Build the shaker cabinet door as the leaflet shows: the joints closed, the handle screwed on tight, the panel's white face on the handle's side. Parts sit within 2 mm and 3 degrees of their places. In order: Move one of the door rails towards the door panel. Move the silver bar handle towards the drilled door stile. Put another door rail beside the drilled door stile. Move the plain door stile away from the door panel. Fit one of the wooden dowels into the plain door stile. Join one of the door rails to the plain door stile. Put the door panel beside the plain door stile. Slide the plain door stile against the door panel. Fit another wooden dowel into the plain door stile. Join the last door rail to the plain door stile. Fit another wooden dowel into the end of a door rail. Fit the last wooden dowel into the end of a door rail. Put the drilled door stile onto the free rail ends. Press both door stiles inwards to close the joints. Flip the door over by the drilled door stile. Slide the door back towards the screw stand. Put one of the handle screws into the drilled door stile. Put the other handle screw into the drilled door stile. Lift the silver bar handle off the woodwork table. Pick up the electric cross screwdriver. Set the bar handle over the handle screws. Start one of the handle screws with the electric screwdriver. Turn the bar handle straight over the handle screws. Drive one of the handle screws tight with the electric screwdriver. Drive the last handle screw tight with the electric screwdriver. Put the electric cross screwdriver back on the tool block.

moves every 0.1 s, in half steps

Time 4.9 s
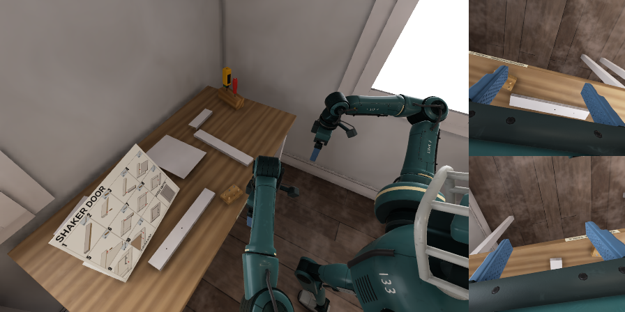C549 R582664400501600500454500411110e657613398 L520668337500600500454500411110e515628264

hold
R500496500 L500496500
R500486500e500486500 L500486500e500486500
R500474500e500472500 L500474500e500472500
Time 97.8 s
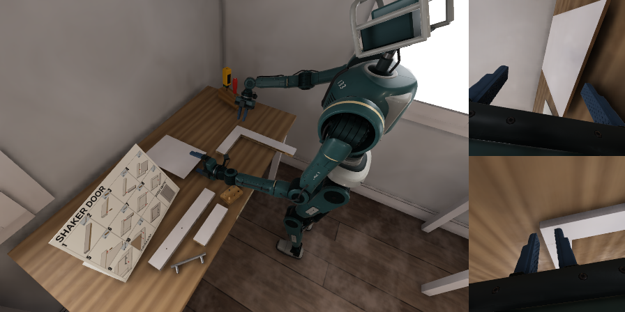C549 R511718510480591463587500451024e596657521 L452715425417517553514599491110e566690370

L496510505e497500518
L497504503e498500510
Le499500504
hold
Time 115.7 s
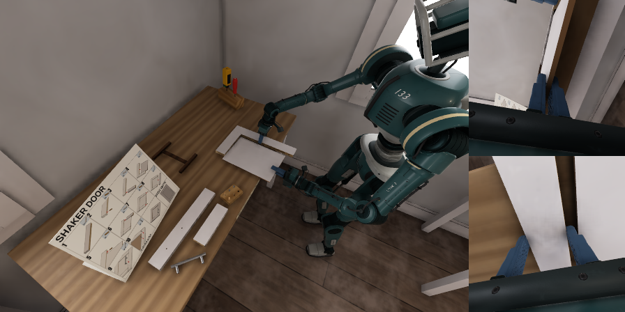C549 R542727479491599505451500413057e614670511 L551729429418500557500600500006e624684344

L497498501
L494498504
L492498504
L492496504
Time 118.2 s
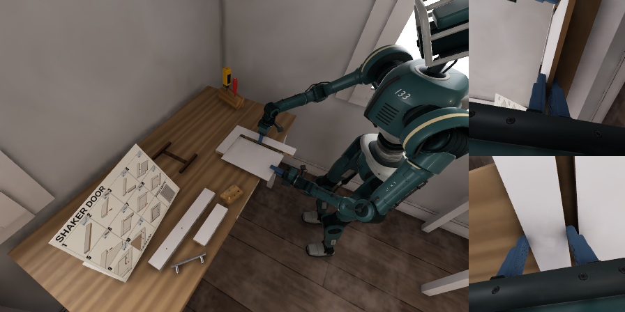C549 R542727480491599505450500414057e614670511 L549729430418500557500600500006e623684346

hold
hold
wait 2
L497498501
L497498501501500503500
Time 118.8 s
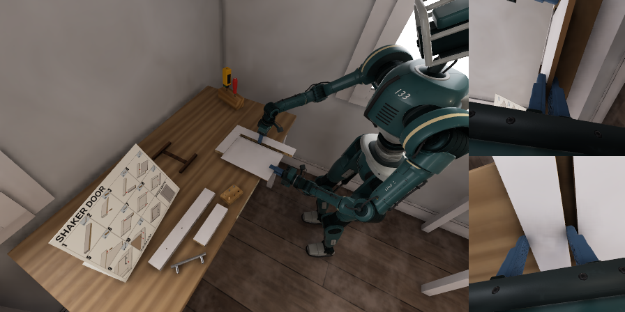C549 R542727480490599505449500414057e614670511 L549729430418500557500600500006e623684346

hold
L496498500
hold
L497498501
L497498501
hold
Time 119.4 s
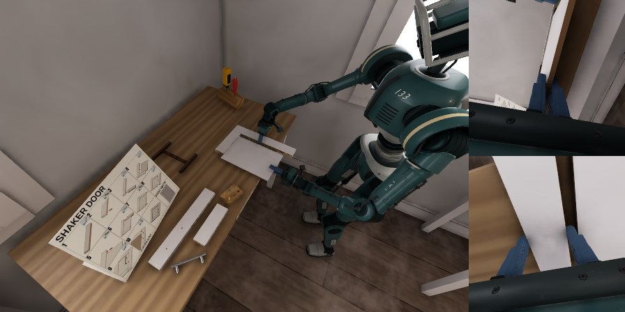C549 R542727480490599506449500414057e614670511 L548729430418500557500600500006e623684346

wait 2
L501498498
L504496495
L508496495e499496491
L508496496e501494492
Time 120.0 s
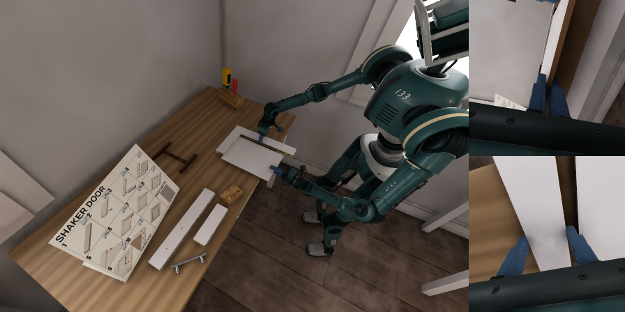C549 R542727479491599505450500413057e614670511 L549729429418500557500600500006e623684345

Le499498497
hold
hold
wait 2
L497498501
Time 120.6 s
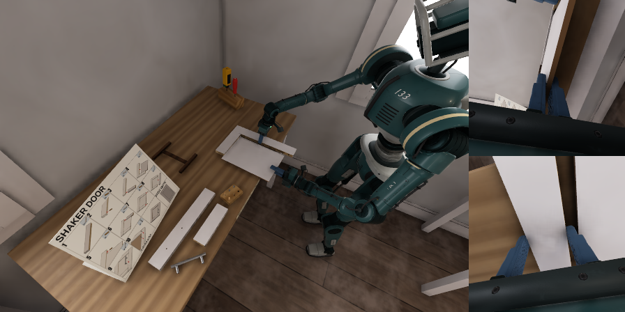C549 R542727479491599505450500413057e614670511 L550729429418500557500600500006e623684345

L495498502
L494498504
L494498504
L494498504
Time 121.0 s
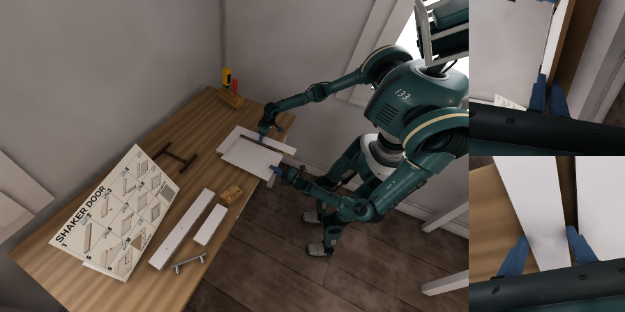C549 R542727479491599505450500413057e614670511 L548729430418500557500600500006e622684346

hold
hold
hold
L502498505
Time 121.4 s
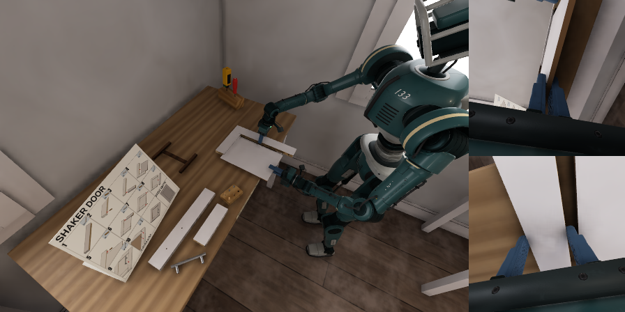C549 R542727479491599505450500413057e614670511 L548729430418500557500600500006e622684346

L507498511
L507496515501498503500
L506496513
L506496513
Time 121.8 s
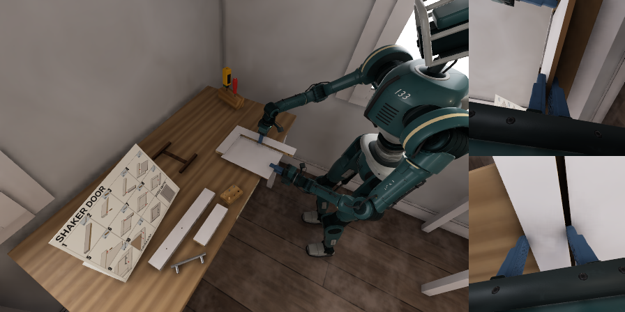C549 R542727479491599505450500413057e614670511 L549729433417500556500600500006e623685348

L506498513
L505498510
L505498508
L505498508
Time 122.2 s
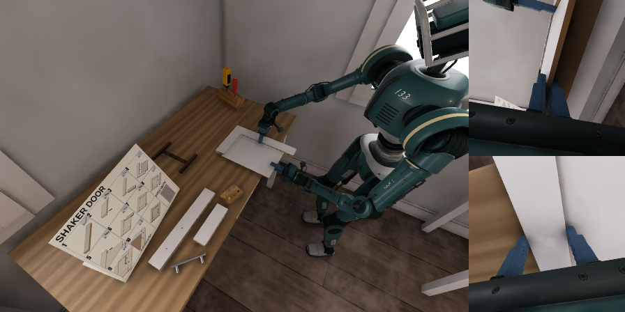C549 R542727479491599505450500413057e614670511 L550729435417500556500600500006e623685350

L505498508
L505498508
L505496508501498503500
L504496506
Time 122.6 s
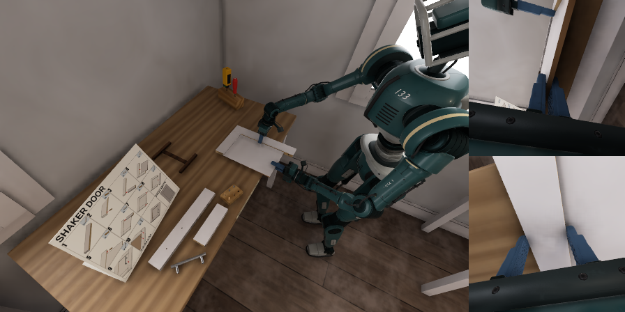C549 R542727480491599505451500413057e614670511 L551729436417500555500600499006e624686351

hold
hold
L499498502500500500520
hold
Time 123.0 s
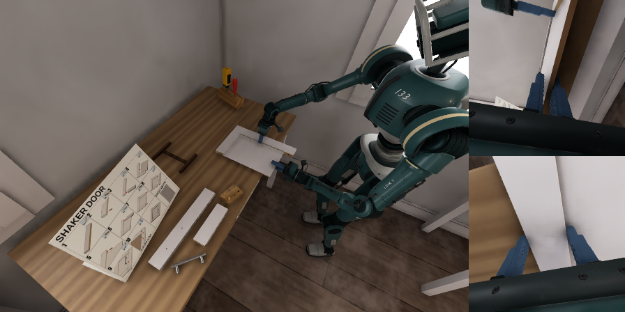C549 R542727480491599505451500413057e614670511 L551729437417501555500600499015e625686351

hold
hold
hold
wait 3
L503500497500500500504
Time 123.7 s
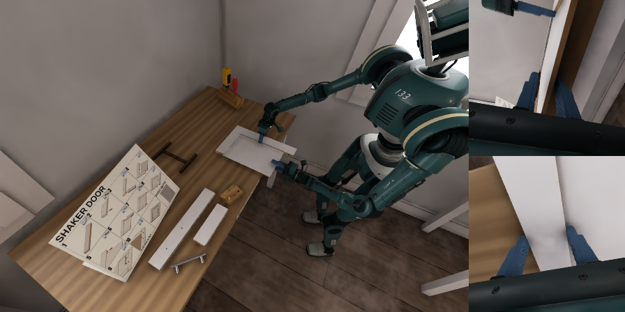C549 R542727479491599505451500413057e614670511 L551729437417500555500600499026e624686351

L523500483
L545500470500502500492
L555500467492508504500e520492448
R497500501 L552498470481516510500
